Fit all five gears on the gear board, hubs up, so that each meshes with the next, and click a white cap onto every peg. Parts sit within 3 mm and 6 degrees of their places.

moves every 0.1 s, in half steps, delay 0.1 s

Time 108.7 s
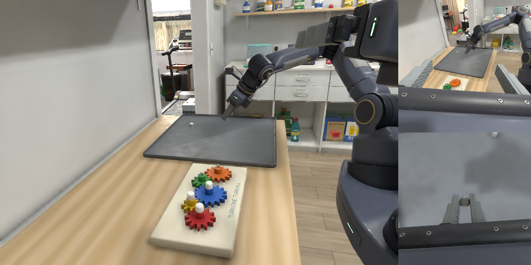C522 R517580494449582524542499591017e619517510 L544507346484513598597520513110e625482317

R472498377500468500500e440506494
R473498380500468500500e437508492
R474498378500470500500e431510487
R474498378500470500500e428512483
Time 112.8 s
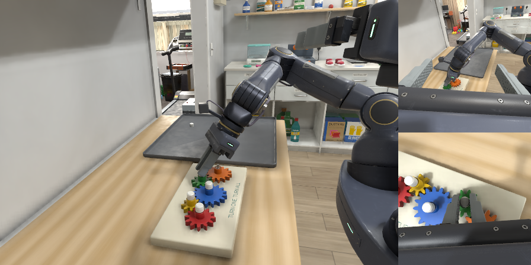C522 R494589410445582489479500598017e563530486 L544507346484513598597520513110e625483317

hold
R502496500500500500515
hold
hold
hold
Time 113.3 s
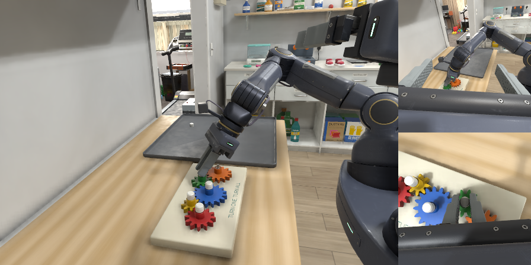C522 R494588410445582488479500598023e563530486 L544507346484513598597520513110e625482317

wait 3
R502498500
hold
hold
R512474502
R521448509
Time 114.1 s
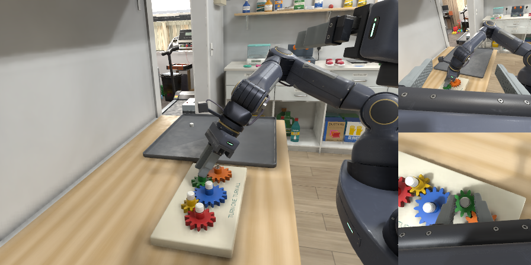C522 R494588410445583489479500598032e563530486 L544507346484513598597520513110e625482317

R524432535500506502500
R520438565500512500500
R512460594500516500500e559480546
R504486611500520500500e558494550
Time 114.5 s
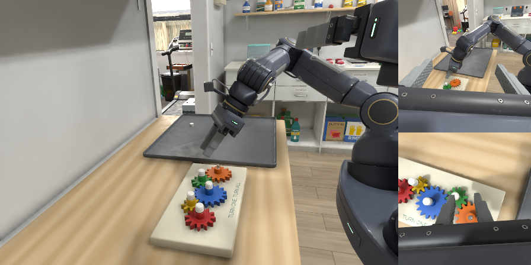C522 R498575419444582491485500599032e571523489 L544507346484513598597520513110e625482317

R496504621500524500500e556502548
R495504616500524502500e553500539
R495504618500524502500e554502537
R497504619502522500500e550502533
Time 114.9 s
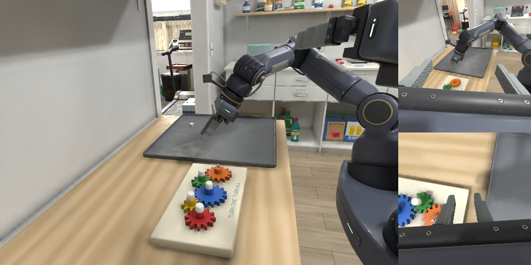C522 R497576443443582500501500600032e582522499 L544507346484513598597520513110e625483317

R495504616502522500500e545504528
R495504616500522500500e541504525
R497506619500524502500e539506523
R499506617502524502500e536506519
